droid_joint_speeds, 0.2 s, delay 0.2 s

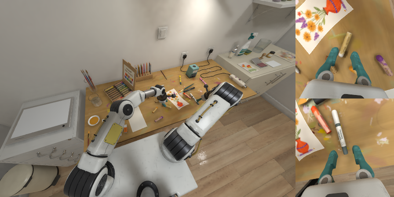R joints 71 55 9 80 18 38 -79, 336 -625 821, 35 -1 -94, -2 -100 0, 38. L joints -34 74 37 51 -25 48 -74, 403 -319 824, -5 -36 -93, -77 61 -19, 31. Torso joints 620. Camera 12 -28 1513, 56 -20 -80, -33 -94 0

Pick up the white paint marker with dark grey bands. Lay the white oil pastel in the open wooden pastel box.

[-0.06, 0.19, 0.01, -0.12, -0.01, -0.07, 0.00, 0.47, -0.13, 0.25, -0.02, -0.31, 0.00, 0.01, -0.05, 0.57, 0.001]
